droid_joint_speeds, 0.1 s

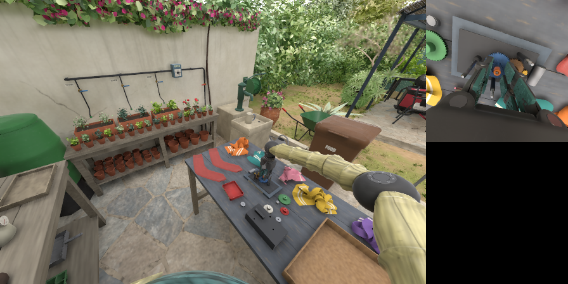R joints 91 -4 62 56 108 68 -106, 866 198 80, 0 0 -100, 30 95 0, 26. Torso joints 742. Base. Camera 120 55 809, 65 51 -56, 62 -78 0

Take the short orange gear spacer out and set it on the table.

[-0.01, 0.00, 0.00, -0.01, 0.00, 0.00, -0.01, 0.99, 0.000, 0.000, 0.000, 0.00]
